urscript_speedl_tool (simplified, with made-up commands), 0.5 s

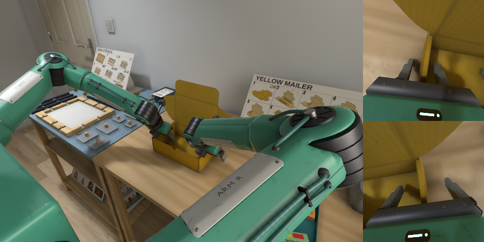R 108 535 603, 32 84 43, 81 0 -59, 105. L -75 536 728, 32 85 42, 81 -1 -58, 51. Base. Camera 562, -1 53 85, 100 2 0

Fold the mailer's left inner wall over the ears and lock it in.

right: speedl(in_tool([0.009, 0.000, -0.047, 0.00, -0.11, 0.00]), a=5)
right: rq_move(12)
left: speedl(in_tool([0.009, 0.000, -0.047, 0.00, -0.12, 0.00]), a=5)
left: rq_move(138)
set_base([0.000, 0.000, 0.000])
